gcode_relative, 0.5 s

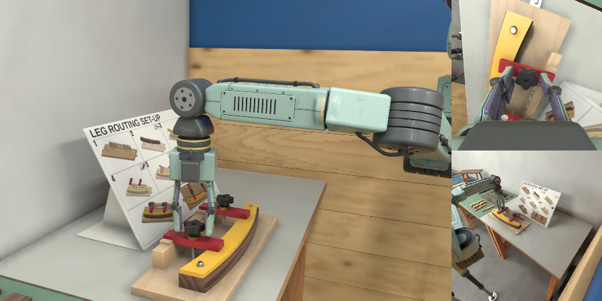R 590 429 101, 0 0 -100, 88 47 0, 49. Base. Camera 151 1019 424, 52 -82 -23, -84 -54 2

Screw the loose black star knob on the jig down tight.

G91 G1 X0.0 Y0.1 Z0.0 A0.0 B0.1 C10.2 S29.2
